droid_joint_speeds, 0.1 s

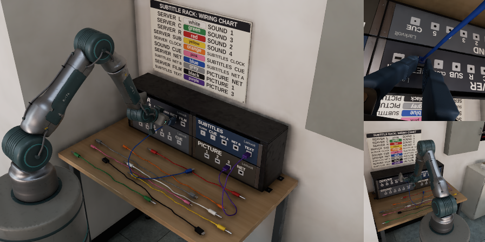R joints 17 42 116 -15 -36 15, 694 -168 180, 83 -10 -54, 20 97 13, 15. Torso joints 232. Base. Camera -738 -980 1170, 76 40 -52, 46 -89 -1

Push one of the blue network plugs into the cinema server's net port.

[0.00, -0.01, 0.02, 0.00, -0.01, 0.00, 0.73, 0.000, 0.000, 0.000, 0.00]
